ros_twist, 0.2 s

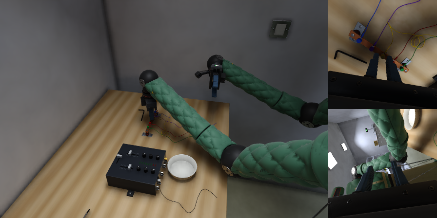R 696 14 234, -69 71 -14, 10 -10 -99, 41. L 906 219 56, 1 0 -100, -90 43 -1, 18. Camera 122 668 758, 67 -45 -59, -57 -82 -2

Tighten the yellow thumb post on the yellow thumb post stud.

right_twist: {linear: {x: 0.000, y: 0.000, z: 0.000}, angular: {x: 0.00, y: 0.00, z: 0.00}}
right_gripper: {position: 0.041}
left_twist: {linear: {x: 0.000, y: -0.001, z: -0.027}, angular: {x: 0.00, y: 0.00, z: 0.00}}
left_gripper: {position: 0.018}
